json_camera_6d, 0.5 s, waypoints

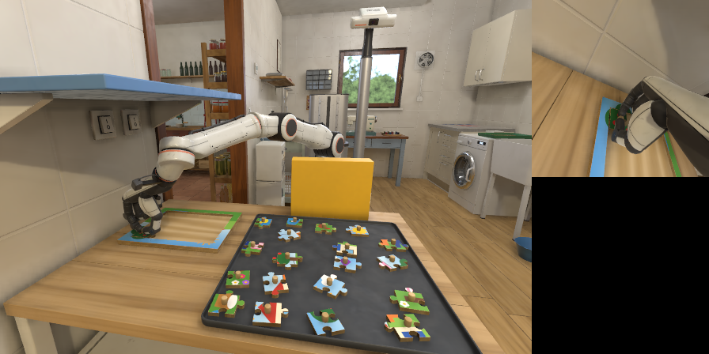R -364 168 786, -4 95 29, -88 -17 44, 0, tips 24 52 154, 26 79 156, 9 64 89, -14 61 80, -31 59 72. Base. Camera 377, -1 -97 -26
{"arm": {"position": [-0.364, 0.168, 0.786], "rotation": [-0.465, 0.245, -0.851, -0.884, -0.169, 0.435], "gripper": 0.000, "thumb": [0.024, 0.052, 0.154], "index": [0.026, 0.079, 0.156], "middle": [0.009, 0.064, 0.089], "ring": [-0.014, 0.061, 0.080], "little": [-0.031, 0.059, 0.072]}, "base": [0.000, 0.000, 0.000]}

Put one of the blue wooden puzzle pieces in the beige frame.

{"arm": {"position": [-0.365, 0.170, 0.785], "rotation": [-0.465, 0.245, -0.851, -0.884, -0.168, 0.435], "gripper": 0.000, "thumb": [0.026, 0.059, 0.152], "index": [0.027, 0.074, 0.154], "middle": [0.009, 0.064, 0.089], "ring": [-0.015, 0.061, 0.079], "little": [-0.031, 0.059, 0.072]}, "base": [0.000, 0.000, 0.000]}
